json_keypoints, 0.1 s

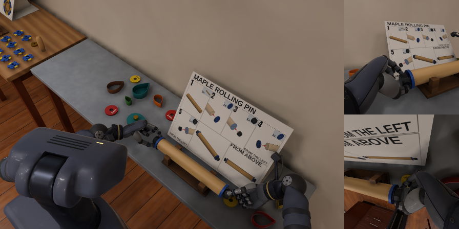R 474 -127 858, -68 70 -23, 32 1 -95, 20, tips 13 21 124, 15 67 125, 7 45 63, -10 43 56, -22 42 51. L 461 223 860, 35 -70 -63, -88 0 -48, 18, tips 16 -24 124, 15 -70 125, 7 -45 63, -10 -41 57, -22 -41 51. Base. Camera 20 -274 1795, 48 44 -76, 68 -73 0
{"right": {"points": [555.0, -210.7, 885.1, 467.5, -126.6, 876.8, 480.2, -126.4, 839.3], "thumb": [12.9, 21.4, 124.3], "index": [14.8, 67.0, 124.6], "middle": [6.8, 45.0, 62.7], "ring": [-9.8, 42.5, 56.2], "little": [-21.8, 41.5, 51.2]}, "left": {"points": [419.3, 306.4, 935.6, 444.3, 222.5, 851.3, 477.8, 222.7, 869.7], "thumb": [15.6, -24.0, 124.2], "index": [14.9, -69.8, 125.3], "middle": [6.6, -44.6, 62.9], "ring": [-10.2, -41.2, 56.9], "little": [-21.7, -41.4, 51.3]}, "base": [0.0, 0.0, 0.000]}

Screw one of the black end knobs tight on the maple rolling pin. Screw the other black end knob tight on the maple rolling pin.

{"right": {"points": [558.0, -211.0, 883.1, 472.7, -126.9, 869.1, 480.2, -126.8, 845.6], "thumb": [18.3, 51.7, 115.1], "index": [19.6, 43.0, 115.8], "middle": [6.8, 45.5, 62.7], "ring": [-10.0, 42.2, 56.1], "little": [-21.5, 41.7, 51.0]}, "left": {"points": [417.7, 306.9, 934.3, 451.3, 223.2, 854.4, 471.3, 223.3, 866.0], "thumb": [17.0, -50.4, 116.0], "index": [18.9, -42.3, 116.0], "middle": [6.6, -44.6, 62.7], "ring": [-10.4, -41.4, 56.9], "little": [-21.3, -41.5, 50.9]}}
